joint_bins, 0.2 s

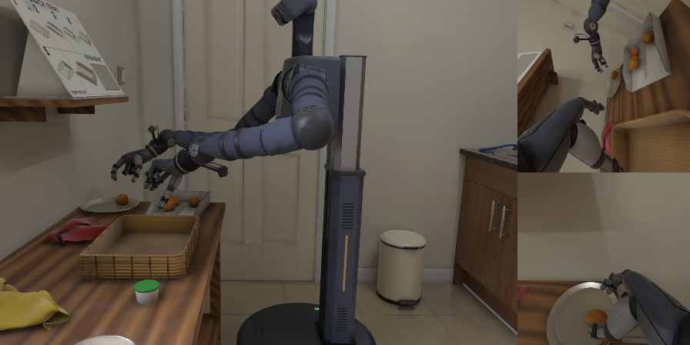R joints 39 26 -45 82 27 -44 71, 681 -90 102, 23 59 -77, 95 -29 7, 62, tips 15 9 124, 24 86 126, 6 85 125, -10 40 66, -21 39 59. L joints 13 74 -37 118 58 -19 -29, 500 277 130, 56 4 -82, -42 88 -25, 96, tips 15 12 123, 24 -105 124, 6 -106 126, -10 -40 67, -21 -39 60. Torso joints 702. Base. Camera 279 1444 430, -6 -98 -20, -100 6 1

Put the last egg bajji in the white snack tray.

124 119 126 110 122 143 125 151 128 133 128 128 126 128 128 127 128 128 128 128 128 128 128 128 128 128 128 129 128 127 255 128 128 128 128 128 128 128 128 128 128 128 128 128 128 128 128 128 128 128
